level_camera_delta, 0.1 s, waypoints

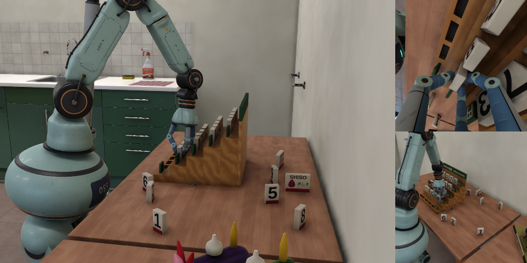R -53 414 1420, -10 98 -15, 97 6 -24, 18, tips 0 -22 147, 12 8 146, -13 8 146. Base. Camera 1333, 0 24 97, 100 0 0

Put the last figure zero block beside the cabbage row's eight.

R499497500500500500521t500488499i513507500m487507500 B501500500
